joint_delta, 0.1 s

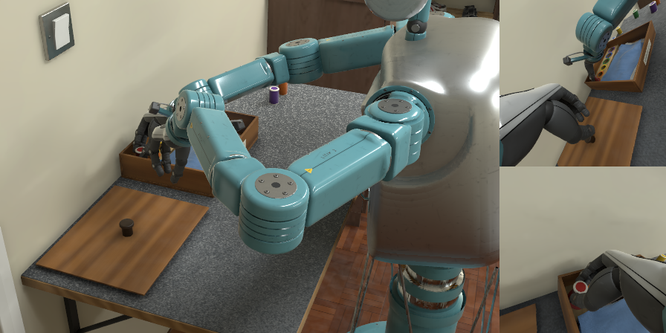R joints 88 -11 -85 51 29 -76 125, 688 82 63, 35 36 -87, 71 -71 0, 21, tips 15 27 125, 21 62 126, 4 64 125. L joints 101 74 -83 124 74 -56 23, 513 264 153, 10 0 -99, -85 51 -9, 18, tips 15 -31 124, 21 -64 125, 4 -64 125. Torso joints 201. Base. Camera -25 1221 845, 31 -79 -53, -93 -37 1

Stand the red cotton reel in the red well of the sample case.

R496499499496497504501485t500513497i499492498m500495498 L500500500500500500500501t500501500i500500500 B500500500
